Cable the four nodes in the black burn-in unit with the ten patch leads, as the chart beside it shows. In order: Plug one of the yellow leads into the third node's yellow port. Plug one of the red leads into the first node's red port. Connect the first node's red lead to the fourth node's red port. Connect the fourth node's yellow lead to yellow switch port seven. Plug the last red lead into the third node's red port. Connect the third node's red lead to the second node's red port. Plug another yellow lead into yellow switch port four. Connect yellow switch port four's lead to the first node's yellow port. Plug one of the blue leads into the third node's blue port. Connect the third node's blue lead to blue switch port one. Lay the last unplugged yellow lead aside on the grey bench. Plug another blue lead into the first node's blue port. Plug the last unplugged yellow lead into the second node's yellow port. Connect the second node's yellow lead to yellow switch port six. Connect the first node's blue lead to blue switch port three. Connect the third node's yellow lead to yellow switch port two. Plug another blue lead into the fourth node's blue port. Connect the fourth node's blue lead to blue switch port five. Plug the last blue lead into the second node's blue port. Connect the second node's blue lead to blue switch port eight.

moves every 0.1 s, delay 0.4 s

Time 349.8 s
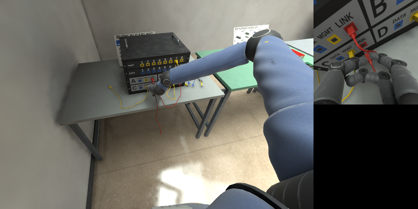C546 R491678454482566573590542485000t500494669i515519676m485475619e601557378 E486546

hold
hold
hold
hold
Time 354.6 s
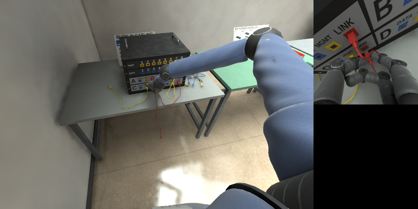C546 R490677458480573566589541481000t500494669i515519676m485475619e601555378 E486546

hold
hold
R499499501
R499499502501500500500
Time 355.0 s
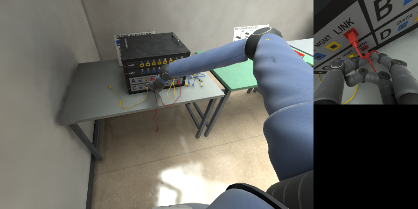C546 R490677458480573566589541481000t500494669i515519676m485475619e601555378 E486546

R499499503
R498499503
R498499502
R498499502
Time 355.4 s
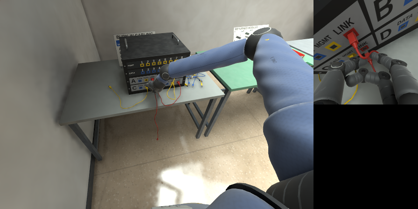C546 R490677458480572566589541481000t500494669i515519676m485475619e600555378 E486546

R499498502500500501500
R499498502500500503500
R499498502499500503500
R500499502
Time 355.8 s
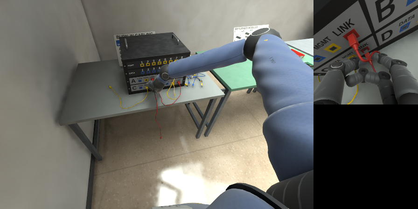C546 R490678460480572566589541482000t500494669i515519676m485475619e600556378 E486546

R499499502501500499500
R499499501501500497500
R499499501501500495500
R499499502501500495500
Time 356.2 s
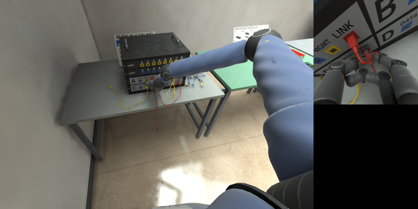C546 R490678461478572566588544481000t500494669i515519676m485475619e601557378 E486546

hold
hold
R500499502500500502500
R500499502500500503500
